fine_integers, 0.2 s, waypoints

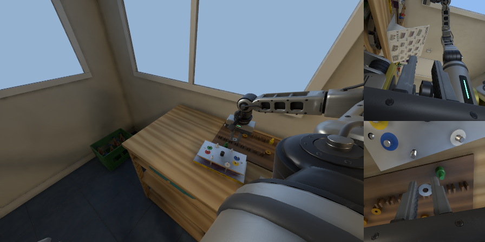R 254 -543 896, 2 -7 -100, 97 24 0, 20. L 302 102 999, -32 -95 0, -1 0 100, 25. Base. Camera 105 -58 1324, 60 -54 -59, -67 -75 0
25365,-54270,89620,19024,24248,-636,2037,30205,10223,99923,15535,-2583,-2470,2475,0,0,0

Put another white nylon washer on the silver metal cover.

24104,-50974,90416,18994,24391,-622,0,30166,10237,99963,15497,-2564,-2468,2475,-13,-1,3
